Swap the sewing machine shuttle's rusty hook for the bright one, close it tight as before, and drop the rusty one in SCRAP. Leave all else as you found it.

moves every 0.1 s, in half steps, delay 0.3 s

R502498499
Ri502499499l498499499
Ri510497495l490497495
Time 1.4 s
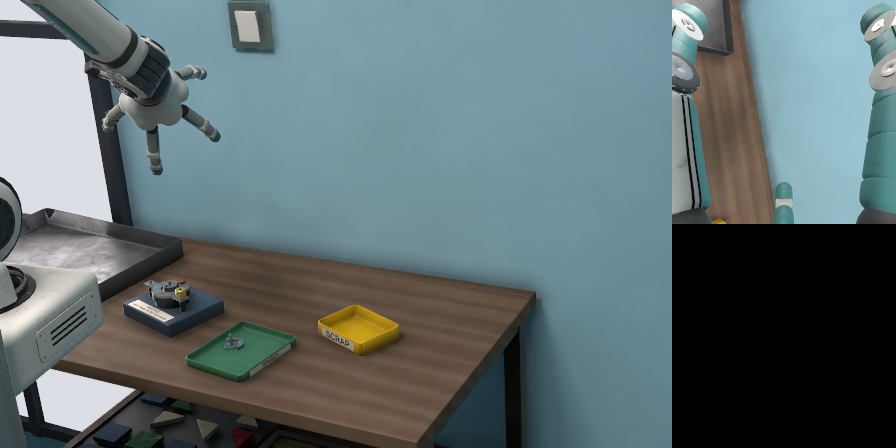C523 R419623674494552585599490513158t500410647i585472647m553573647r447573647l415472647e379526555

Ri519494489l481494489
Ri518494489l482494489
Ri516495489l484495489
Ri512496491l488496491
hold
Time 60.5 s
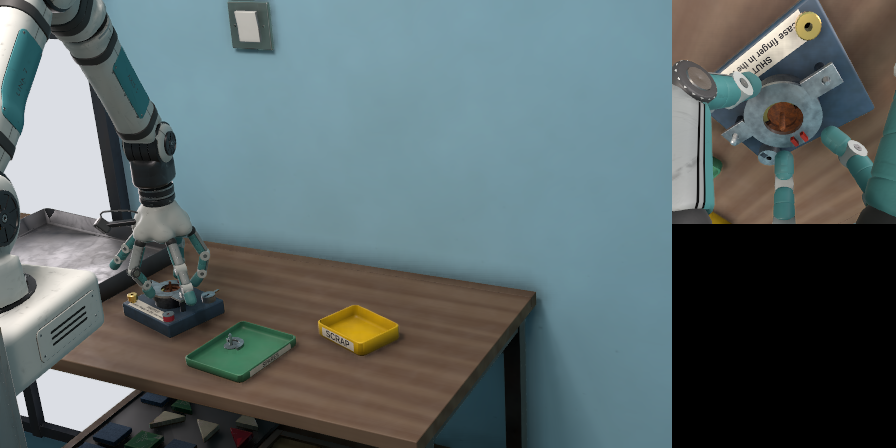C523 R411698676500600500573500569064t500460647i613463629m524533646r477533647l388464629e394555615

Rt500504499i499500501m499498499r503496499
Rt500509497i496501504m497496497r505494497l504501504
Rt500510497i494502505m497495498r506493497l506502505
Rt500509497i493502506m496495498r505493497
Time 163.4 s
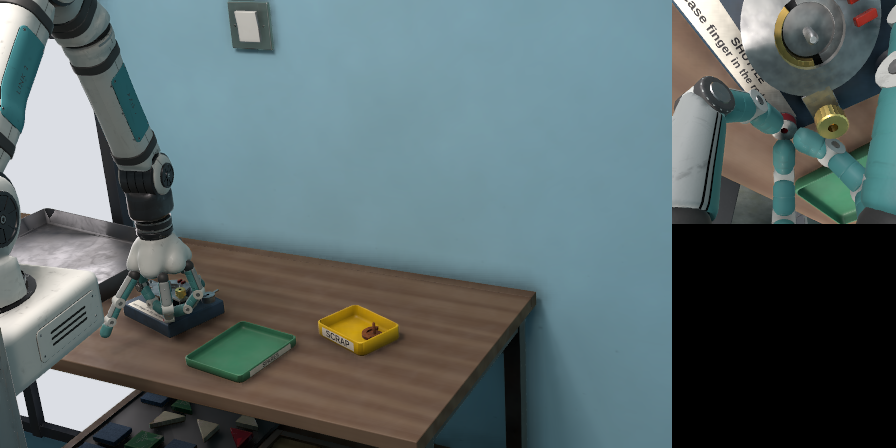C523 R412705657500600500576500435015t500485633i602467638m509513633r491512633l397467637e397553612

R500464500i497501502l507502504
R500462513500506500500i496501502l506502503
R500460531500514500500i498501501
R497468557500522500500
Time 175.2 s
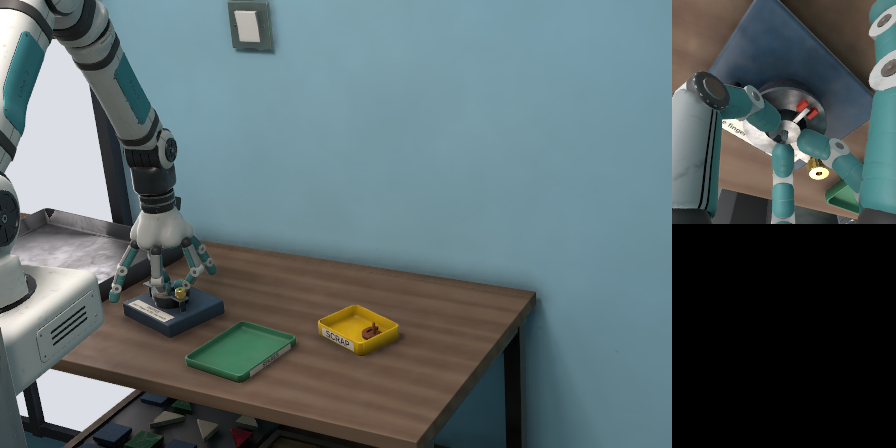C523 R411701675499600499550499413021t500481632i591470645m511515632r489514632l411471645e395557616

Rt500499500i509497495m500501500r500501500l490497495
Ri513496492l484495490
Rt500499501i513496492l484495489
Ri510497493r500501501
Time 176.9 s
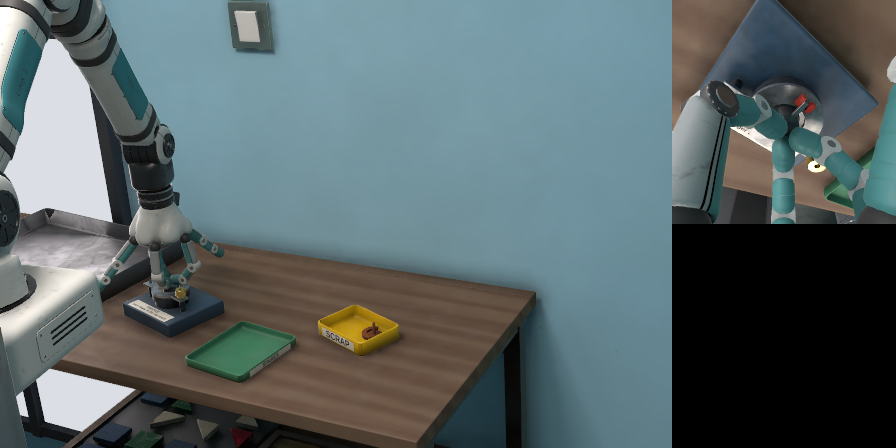C523 R411699675500600500550500413004t500491630i612464630m507508631r493508631l388463630e394555615

R500510497t500495505m500501501l496499496
R498512494t500494506
R496512493t500492508
R495512491
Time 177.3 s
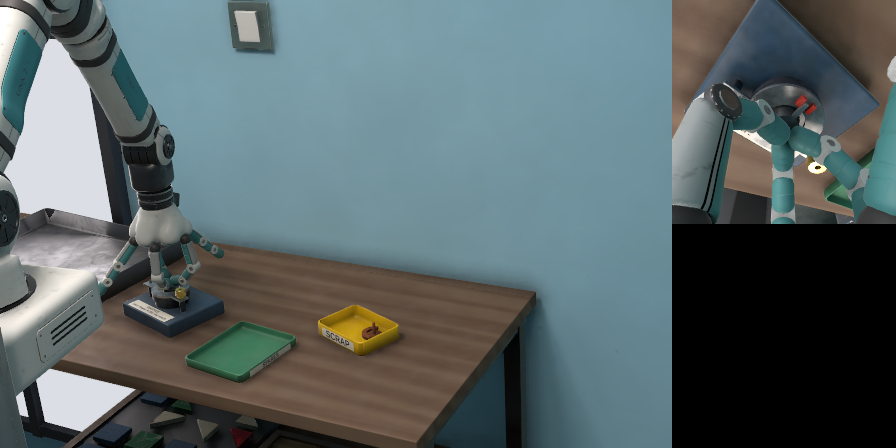C523 R411699675500600500550500413004t500493628i612463630m507509633r493509632l389464631e394556615

Rt500490510
Rt500495505m499501501
hold
hold
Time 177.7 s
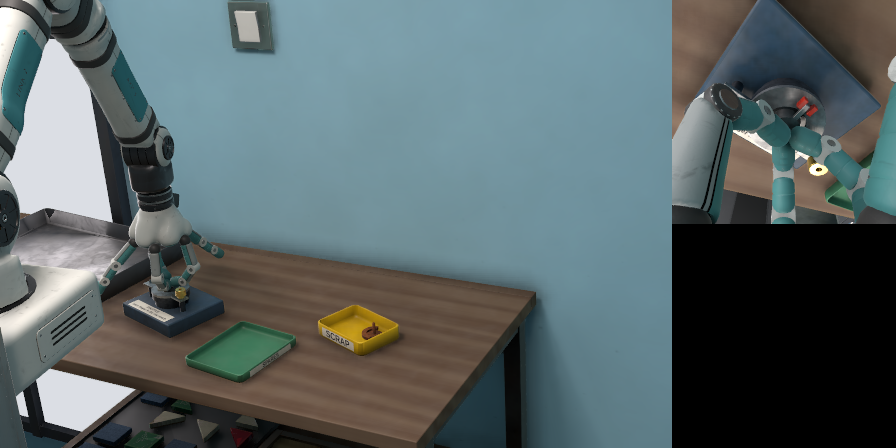C523 R410700675500600500550500413005t500490631i613463629m508508632r494508632l388464629e394556616

R499494496t500492504m500505502r497505502
R498478494500500500500t500487504m503509502r495509502
R498466491507502499500t500484502m505510500r494509500
R498458488515506496500t500490499m507509500r494509500
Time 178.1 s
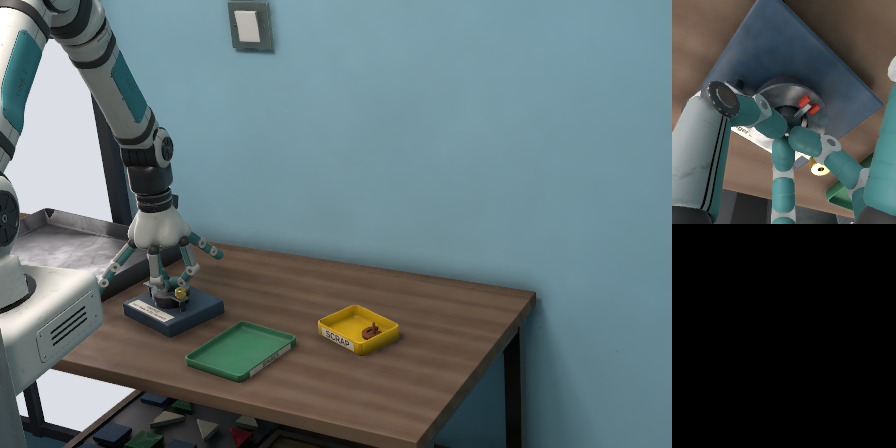C523 R410700675500600500550500413006t500489632i613463629m508508632r493508632l387464629e394556616

R498450481526510494500t500493498m507508500r494508500
R495442475533512493500t500496498m506507500r495507500
R494436471538514492500m504504500
R493434469543516493500t500499499
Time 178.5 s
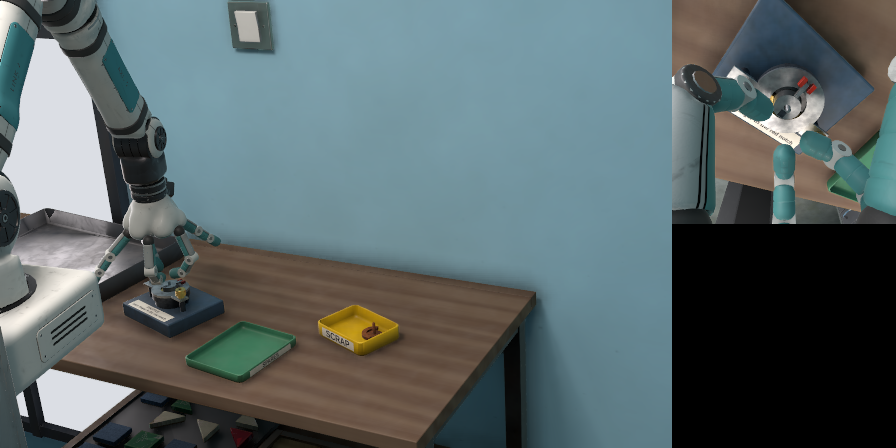C523 R409693673502600508547506412032t500473635i613463629m513519633r487518633l387464629e392550610

R492436468545516494500r499501500
R493438467543514496500
R493446469539512497500
R494456471533510499500
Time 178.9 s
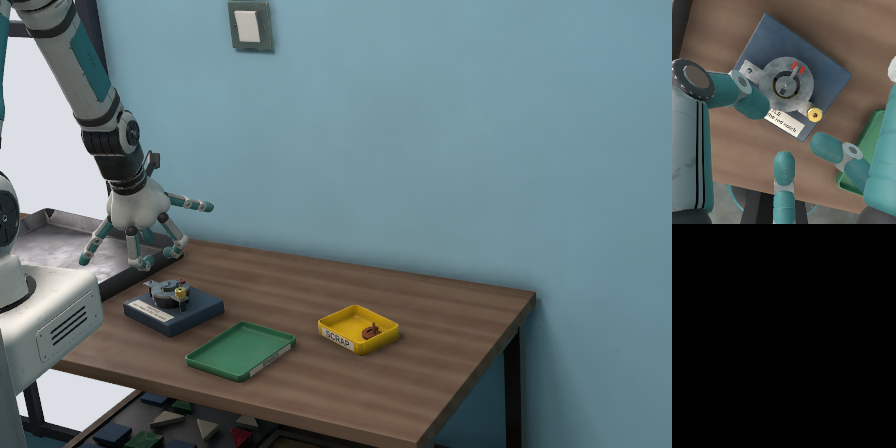C523 R408679668510593536538530413043t500470633i613463629m517524633r483524633l387464629e388537594

R495470478523506499500
R499484486512504498500
R499492493504502499500
hold
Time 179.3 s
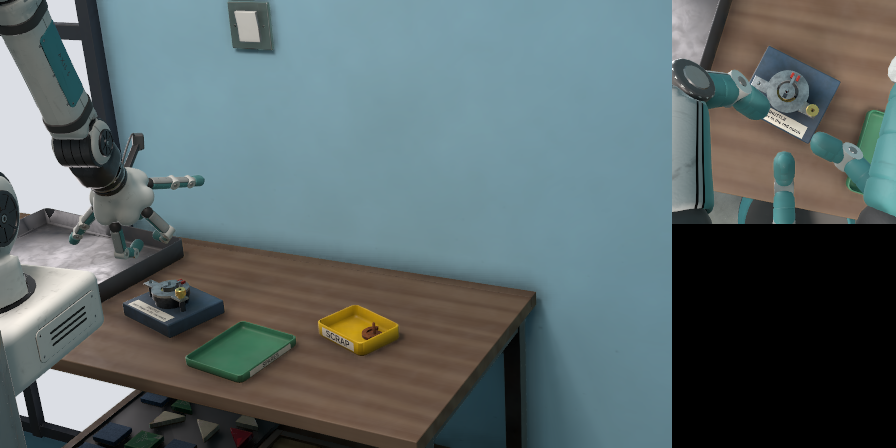C523 R407668663516579559532552421044t500470633i613463629m518524633r483524633l387464629e384530578

hold
hold
hold
hold
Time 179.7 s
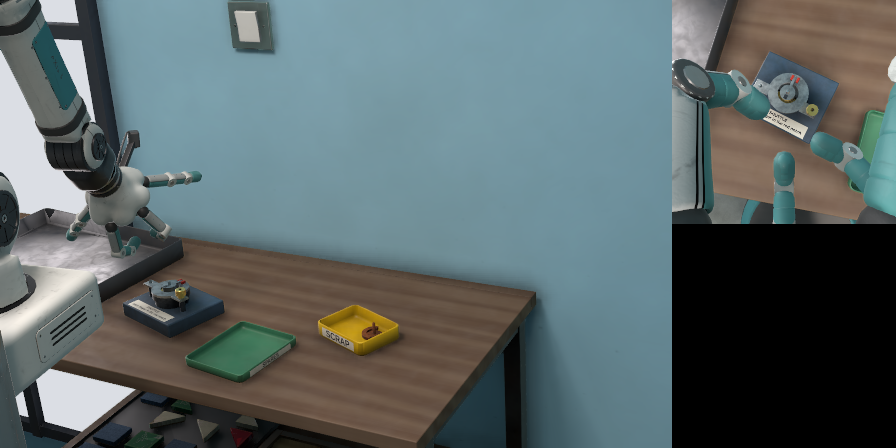C523 R406667662517577561531554422044t500470633i613463629m518524633r483524633l387464629e383530575

hold
hold
hold
hold
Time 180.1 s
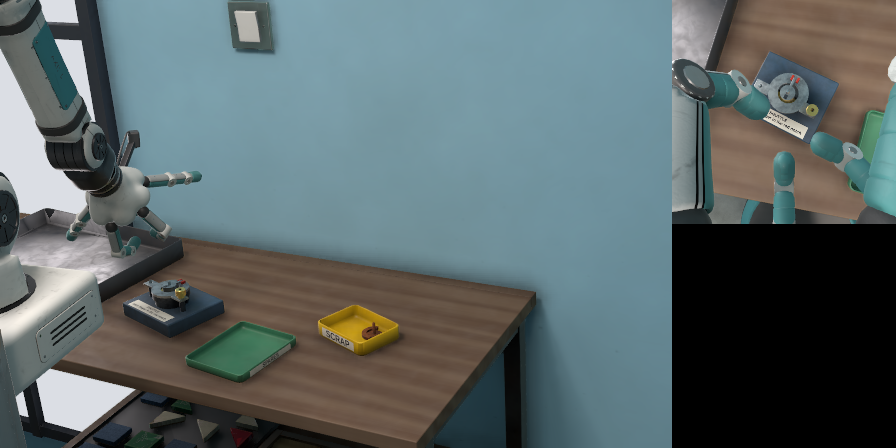C523 R406667662517577561531554422044t500470633i613463629m518524633r483524633l387464629e383530575

hold
hold
hold
hold
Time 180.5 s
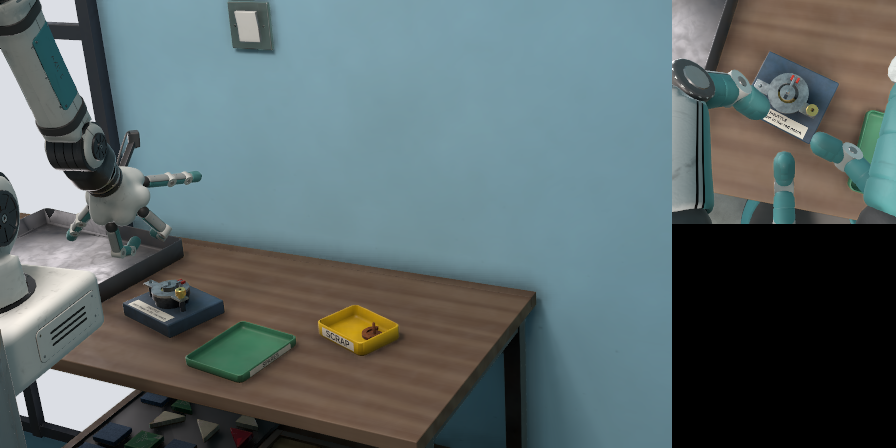C523 R406667662517577561531554422044t500470633i613463629m518524633r483524633l387464629e383530575

done
